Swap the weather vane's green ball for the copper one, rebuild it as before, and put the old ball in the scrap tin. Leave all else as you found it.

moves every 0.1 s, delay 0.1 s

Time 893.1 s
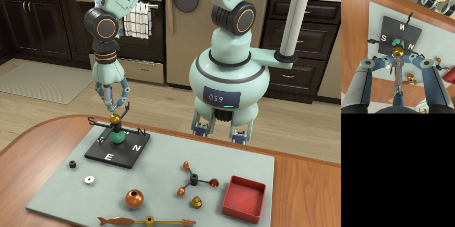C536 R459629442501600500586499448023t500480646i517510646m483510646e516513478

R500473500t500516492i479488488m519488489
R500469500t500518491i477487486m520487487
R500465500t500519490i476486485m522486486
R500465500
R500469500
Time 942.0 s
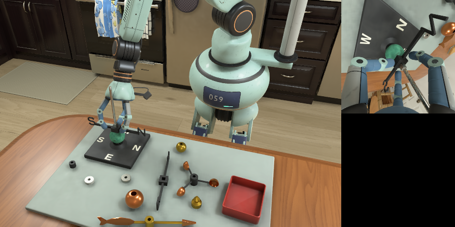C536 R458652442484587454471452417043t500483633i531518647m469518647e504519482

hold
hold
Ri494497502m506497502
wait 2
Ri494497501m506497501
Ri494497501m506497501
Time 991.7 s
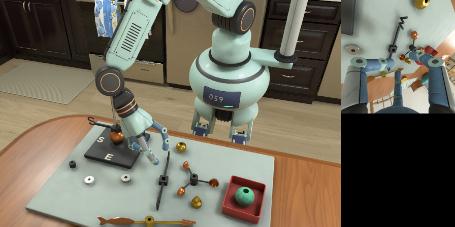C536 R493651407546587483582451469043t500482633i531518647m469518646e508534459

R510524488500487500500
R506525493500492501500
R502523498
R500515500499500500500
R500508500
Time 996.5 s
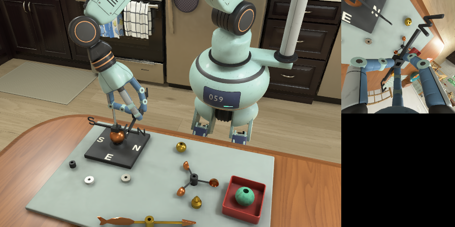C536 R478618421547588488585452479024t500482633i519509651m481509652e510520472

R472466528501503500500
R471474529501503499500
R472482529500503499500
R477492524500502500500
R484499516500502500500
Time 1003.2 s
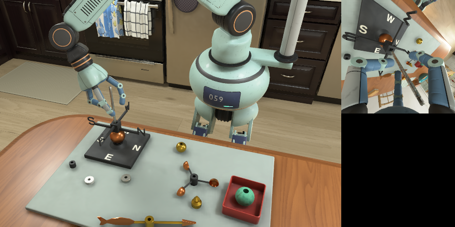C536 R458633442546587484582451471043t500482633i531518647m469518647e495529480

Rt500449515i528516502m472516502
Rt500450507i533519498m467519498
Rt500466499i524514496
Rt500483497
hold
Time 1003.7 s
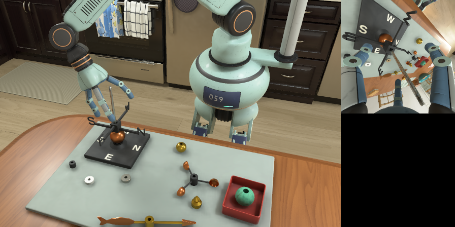C536 R458633442546587484582451471136t500425649i566538649m434538649e495530480

Rm498501499
hold
R500497500t500513500i490494500m510494499
R500491500t500513500
R500479500t500510499i491495499m509495499
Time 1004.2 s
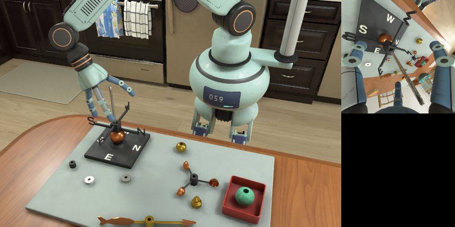C536 R458632442546587484582451471142t500421647i569540647m432539647e495529480

R500466500t500506499i491495499m509495499
R500457500t500505500i490495500m510494500
R500452500t500505500i489494500m511494500
R500450499t500506500i489494500m511494500
R501452499t500507500i490494500m511494500
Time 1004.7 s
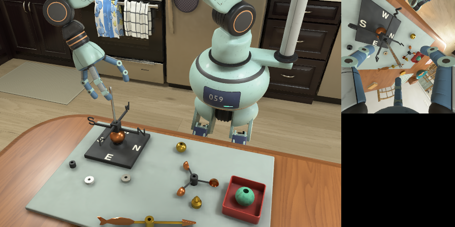C536 R457613442545588484583452470106t500436647i552530647m449530646e501521483

R505459499t500508500i490494500m511494500
R513474499501499500500t500508500i490494500m510494500
R523489497502498500500t500509500i490494500m510494500
R532504496503498500500t500509500i490494500m510494500
R537518496504498500500t500510500i490494500m509494500
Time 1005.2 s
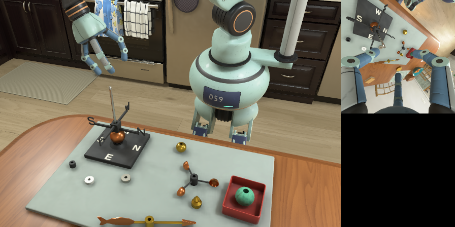C536 R463595442545588486583453471075t500448647i537521647m464521646e510513485

R537530495505497500500t500512500i496497500m504497500
R535537495505497500500t500512500i496497500m504498500
R535539495505497500500t500512500m502499500
R536539496505497500500t500504499i491495498m509495498
R535538496505497500500t500504500i499500500m501500500
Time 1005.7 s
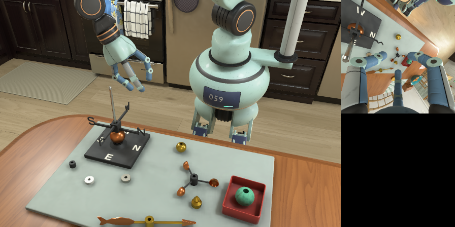C536 R483611439546589496585455471049t500465647i528516647m473516646e517511481

R535538496505497500500t500508498i491495497m508495497
R536538496505497501500t500502500i503502501m497502501
R535538496504497501500i503502501
R534540496504497500500
R527542497504498500500
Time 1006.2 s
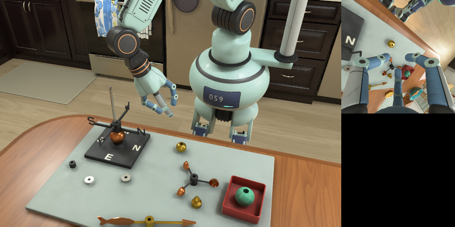C536 R503633437545589507587458472041t500470646i524514646m476514646e520514472

R517546498503499501500
R508542499
R503533499500500500500
R501523500
R499511500
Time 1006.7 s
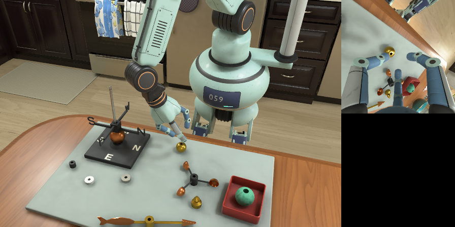C536 R511655436545589512587460472045t500469646i526515647m474515647e515526461

R499504500
hold
hold
hold
R500504500
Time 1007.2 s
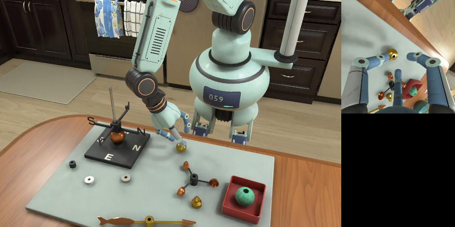C536 R511658436545589512587460472045t500469646i526515647m474515647e514528459

R500509501
R500517501
R500521501
R500518501
R499512500
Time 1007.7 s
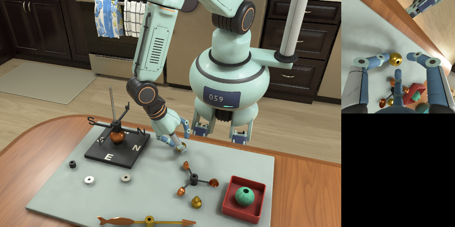C536 R511666437545589512587460472045t500469646i526515647m474515647e512532457

hold
R500502500
Rt500499501
hold
Rt500503501i496498500m504497500
R501502499t500503501
R501503499t500504500i496497500m504497500
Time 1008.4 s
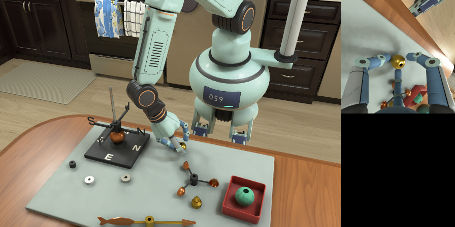C536 R511668437544589512587460472040t500472646i525514647m476514647e511535456

R501503500t500504500i496497500m505498500
Rt500504500i496497500m505498500
Rt500503501i495498500m501500500
Rt500499501i499500500m501499500
Rt500506497i489494495m511493495
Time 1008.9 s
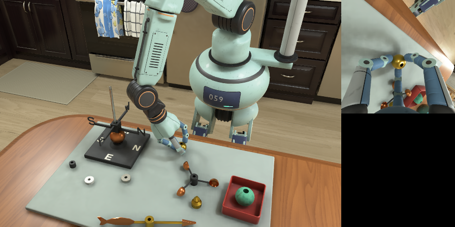C536 R511668437544589512587460472031t500478647i521512647m479512647e511535456

Rt500514493i479488488m522487488
Rt500520490i473484483m528485483
hold
R500500500i473486484m526486484
R500496500t500518491
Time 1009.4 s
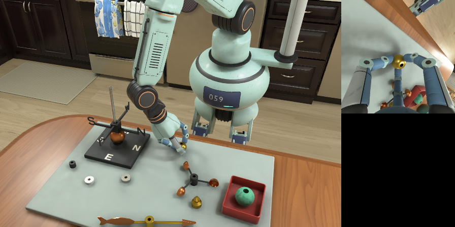C536 R511669437545589512587460472027t500480645i520510646m481510646e511535456

R500489500t500516493i476488487m523488487
R497477500t500512494i481490490m519491490
R492467501500501500500
R483462502501503500500
R474460502501505500500
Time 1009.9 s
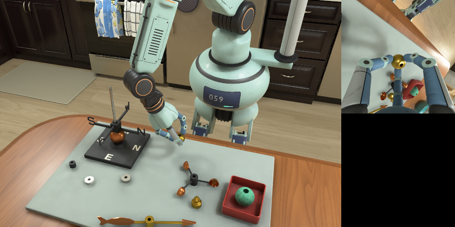C536 R508657437544589511587460471028t500479645i520510646m481510646e513529460

R470459502500506500500t500515493i478489488m521489488
R470458503500506499500t500517492i476488486m524488486
R470458503500506499500t500519491i473486484m526487484
R470459503500506500500
R470459503500506500500
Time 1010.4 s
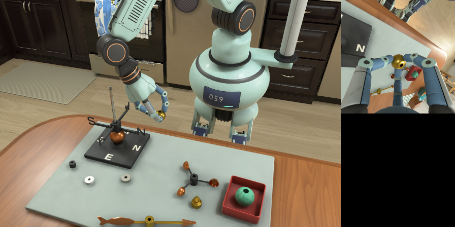C536 R492634438546589506583460461027t500479645i520510646m481510646e514519471

R470459503500506500500
R469459503500506500500
R469459503500506499500
R470459502500506499500
R470462502500506500500
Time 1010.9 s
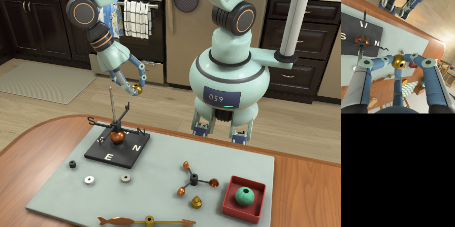C536 R475611440546589501578460452027t500480645i520511646m481510646e512515478

R468472503500505500500
R467483504500505500500
R472495502500504500500
R479500501
R489503501500501500500
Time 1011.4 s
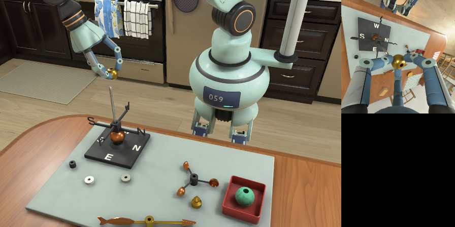C536 R459600441546589497573460445027t500480645i520511646m481510646e505519481

R497504501t500513495i480490490m520491490
Rt500512494i481491490
hold
R500500499m520492490
hold
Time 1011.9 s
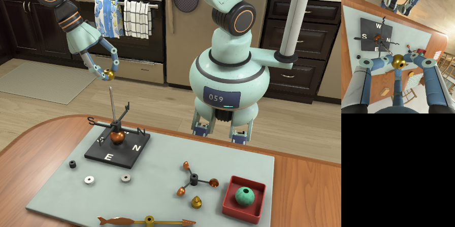C536 R457601442546589496573460445028t500479645i520511646m481510646e503521481

hold
R500503500
R500505500
R500507500
R501508500
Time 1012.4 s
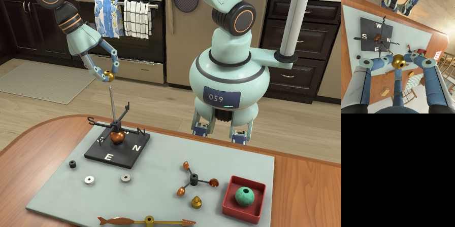C536 R457603442546589496573460445028t500479645i520511646m481511646e503521480

R501508500
R500508500
R500508500
R500507500
R500506500
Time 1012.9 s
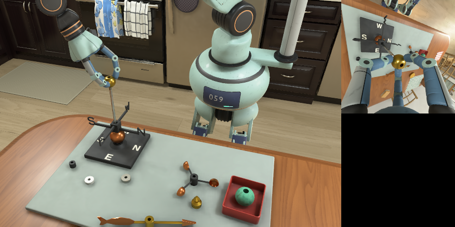C536 R458607442546589496573460445028t500479645i520511646m481511646e502522480

R500504500
R500505500t500513495i477488488m521488488
R500506500t500514494i474487486m524486486
Rt500516493i472485483m526485484
hold
Rt500515493i473485484
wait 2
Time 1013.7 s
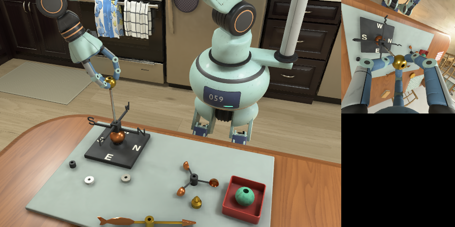C536 R457608442546589496573460445027t500482644i521513646m482513646e502523480

R501503498
R502502497
hold
Ri471485483m527485483
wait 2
R501502501
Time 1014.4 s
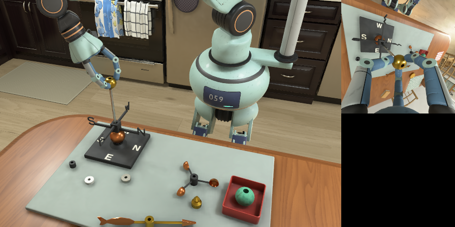C536 R458608441546589496573460445027t500481644i520512646m482512646e502523479

R502502502i472486484
Ri472485483m526485484
hold
hold
R499503502
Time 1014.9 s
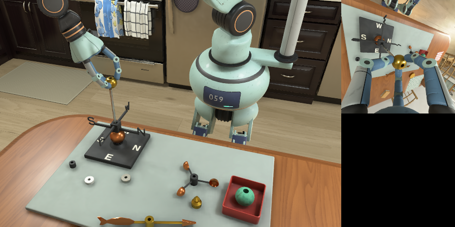C536 R458608441546589496573460445027t500481645i520512646m481512646e502522480

hold
R499503502
hold
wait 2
R498503501t500515493i472486483m527485483
R497503501
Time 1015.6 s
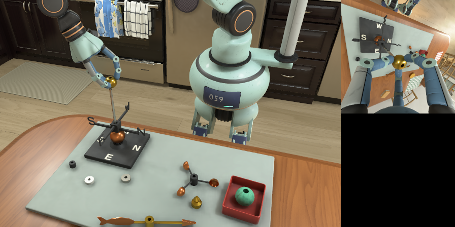C536 R458608442546589496573460445027t500481645i520512646m482512646e502522480

hold
hold
hold
R498502499
hold
R498503499i471486482
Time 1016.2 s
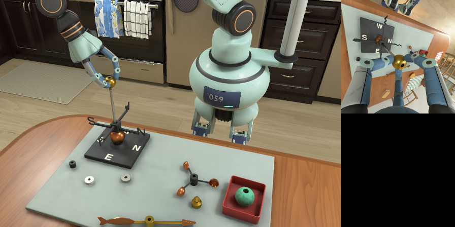C536 R457608442546589496573460445027t500481645i520512646m481512646e502523480

Rt500510496i478491489m521490489
Rt500509496m521491489
hold
Rt500510495
R500501499
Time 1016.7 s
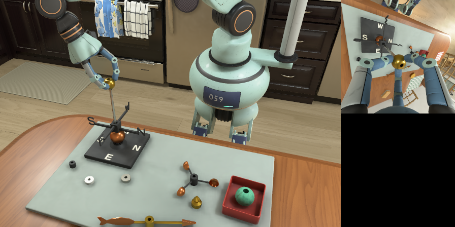C536 R457608442546589496573460445028t500480646i520512646m481511646e501523480

R501503499
hold
Rt500512495i478490489m522491488
R500500500
Rt500514494i475489487m524490487
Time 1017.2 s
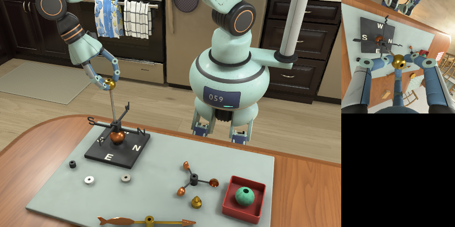C536 R457609442546589496573460445028t500480645i520511646m481511646e501523479

R500501500t500511495i478491489m522491489
R500506499m521492489
R500514499
R500524499i479491490
R500532499t500512494i476490487m523490487
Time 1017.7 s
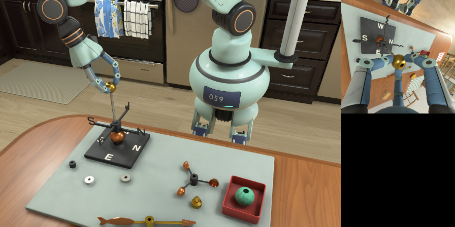C536 R457613442546589496573460445028t500480645i520512646m481511646e501524479

R500534499t500515493i474488485m525489485
R500535499t500517492i471487483m527487483
R500535499
R501535499
R501532499
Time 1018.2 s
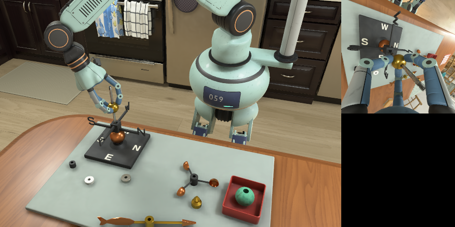C536 R457632442546589496573460445027t500480645i520511646m482511646e496531476

R500527499
R500518499
R500509499
R500504499
hold
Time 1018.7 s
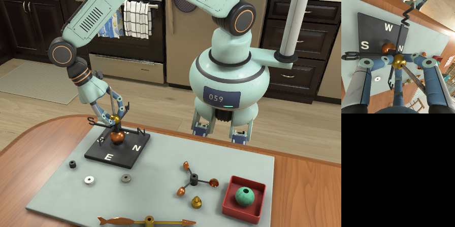C536 R457642442546589496573460445027t500480645i521511646m482511646e492537475

hold
R501501499t500508496i484494493m514493493
R501499499t500499500i499500500m500499500
R500493499t500498500i502501500m498501500
R500485499t500497500i503502500m497502500
R500471500t500490500i508506500m491506500
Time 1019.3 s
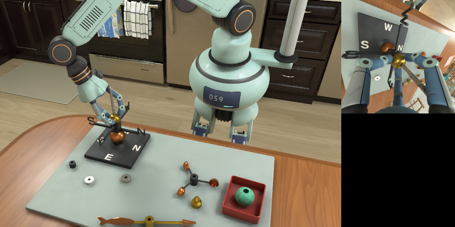C536 R457640441546589496573460445031t500477646i522512646m480512646e493536475

R501460500t500487500i508505500m490506500
R500452500t500491501
R500449500t500496501m496502500
R500452500
R500458499
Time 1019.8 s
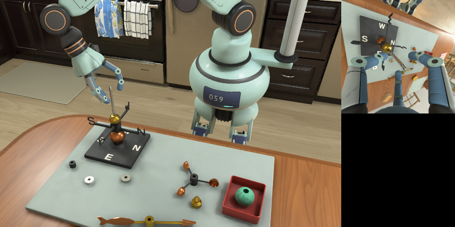C536 R457616441545589496573460445053t500465646i530517646m470518646e499526478

R502473494500499501500
R504489488500498503500
R507506480500498505500
R510521473500497507500
R512531466500496510500
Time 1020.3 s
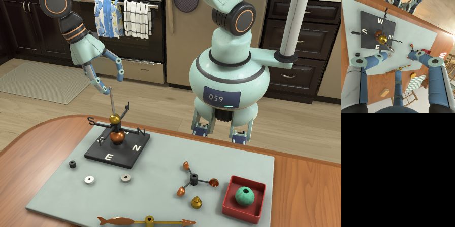C536 R459609435540592497577465447054t500465647i530517646m470518646e504522478

R513534464500496511500
R514535463500495511500
R514536463499495511500
R513537465499496511500
R512540468499496511500
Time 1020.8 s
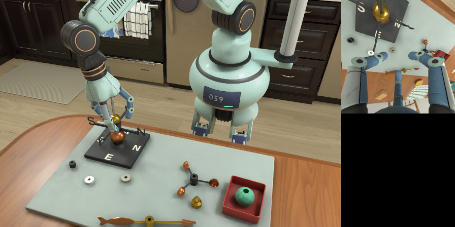C536 R466628415521598500587481454054t500465647i530517646m470518646e509525466

R509545475499496511500
R506549483499496510500
R503551492499497508500
R502550498499498506500
R501541501500498505500
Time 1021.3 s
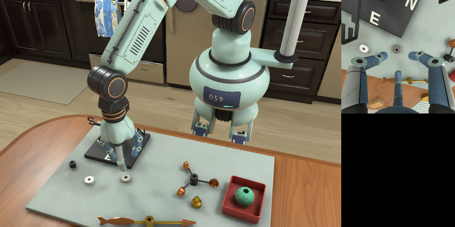C536 R469654405504600500592496461054t500465647i530517646m470518646e511535455

R500529501500499504500
R500517500
R500508500
hold
hold
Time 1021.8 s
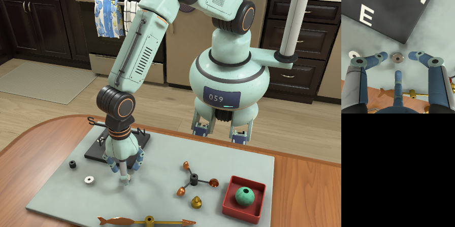C536 R469666405500600500592500462054t500465647i530517646m470518646e510542451

hold
R500504501t500505500i496498500m503498500
R500507501
R499510500
R499511500t500502500i498499500m502498500
R500508500t500509497i489494496m511494496
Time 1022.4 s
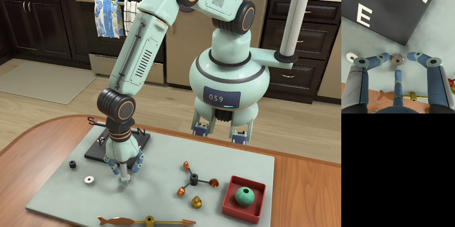C536 R469669405500600500592500462046t500470647i527515646m473516646e509544451

R500504500t500504499i495498499m504497499
R500502500t500498501i501501501m499501501
hold
Rm497502502
Rt500495501i504502501m498501501
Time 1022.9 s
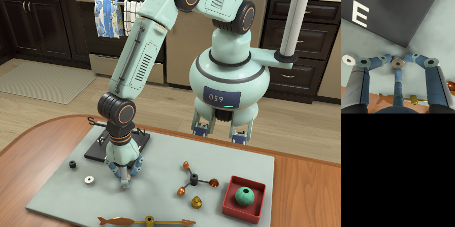C536 R469671405500600500592500462037t500474646i523513646m476514646e508546450

Rt500503501i498499501m503498501
R500501501
R500500501m504498500
Rt500506500i496497500m505497500
Rt500507500i496497500m505497500
Rt500507499i496497500
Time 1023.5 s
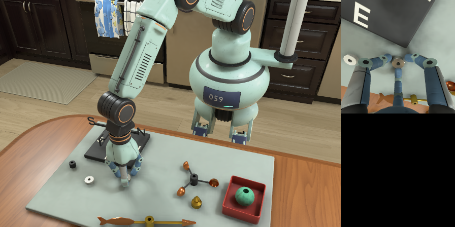C536 R469670405500600500592500462033t500475647i521513647m479512647e508545450

Rt500507499i495497500m505497500
Rt500503499i499499499m502499499
Rt500506498i494497497m507496497
Rt500510495i489494494m512493494
Rt500513494i485491492m515491492
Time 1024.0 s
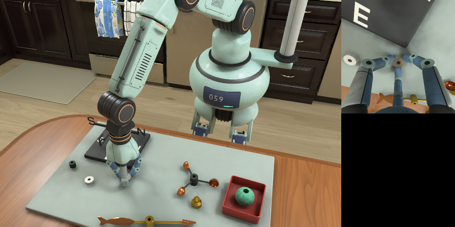C536 R469670405500600500592500462025t500480647i518511647m482510647e509545450

hold
Rt500511495m514492493
R500499500m514493493
R500495500
R499488500
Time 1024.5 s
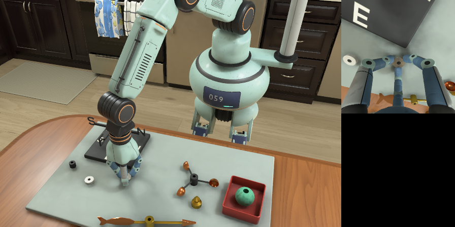C536 R469671405500600500592500462023t500481647i518510646m483510646e509545450

R499475500
R499463501
R499455507
R497451513500501500500
R494449518500502500500
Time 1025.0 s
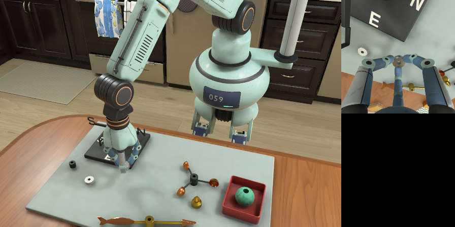C536 R468655407500600500592500462023t500481646i518510646m483510646e512535455

R493453523
R493453525501502500500
R493453525501503499500
R493454524500503499500
R492454524500502500500
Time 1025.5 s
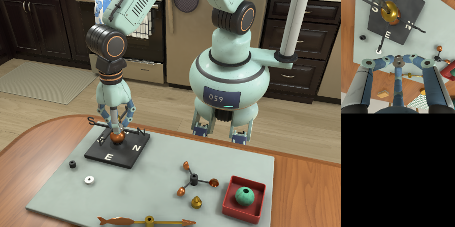C536 R465628419500600500591500458023t500481646i518510646m483510646e518518468

R492454524501502500500
R493457524501502500500
R492468527500502500500
R491481529500502500500
R492492526501502500500
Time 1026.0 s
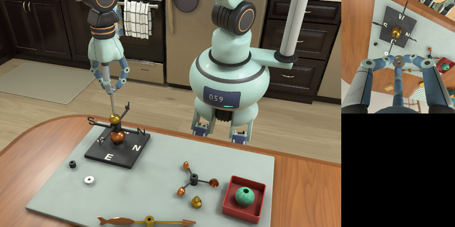C536 R461606433500600499589500454023t500481646i518510646m483510646e524507481

R494499520
R496502511i485492493m515494493
R499503504
R500503500
hold
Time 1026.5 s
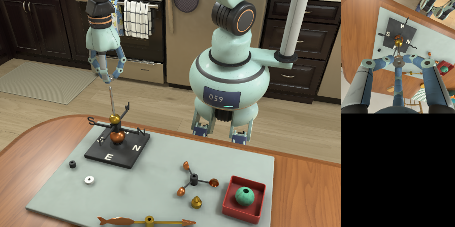C536 R458604442500600500588500453023t500482646i518511646m484511646e524505485

hold
hold
R500502500i483491491m516492491
R500505500t500512495m517491491
R500506501i482490491
R500507501
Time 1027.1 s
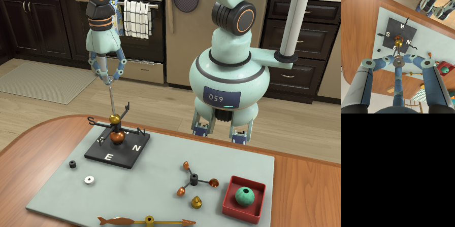C536 R458606442500600500588500453023t500482646i518510646m484510646e524506484

R500508500
R499507500
R499505500
R500504501500503500500
R501503501500515500500
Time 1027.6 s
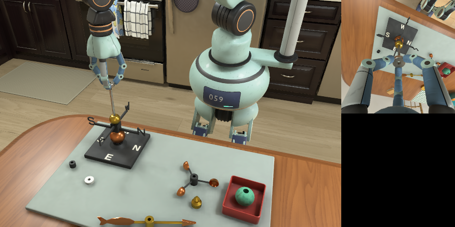C536 R458609442500600500588500453023t500482646i518510646m484510646e523507483

R500502500500528500500
R500502500500534499500
R500503501499535499500
R500503501500535500500
R501503501500536500500
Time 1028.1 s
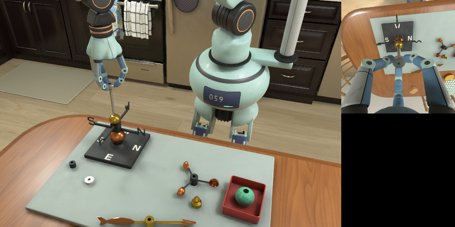C536 R458610442500600500555500417023t500482646i518510646m484511646e522507483

R501503501500542500500
R501503501500549499500i482492491
R501503501500553499500
R501502501500553499500
R501502500500553500500
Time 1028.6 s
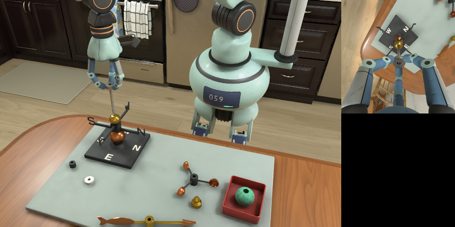C536 R458611442500600500475500403023t500482646i518510646m485511646e523507483

R501502500500550500500
R501501500500532500500
Rt501511495i480492490m515490491
hold
hold
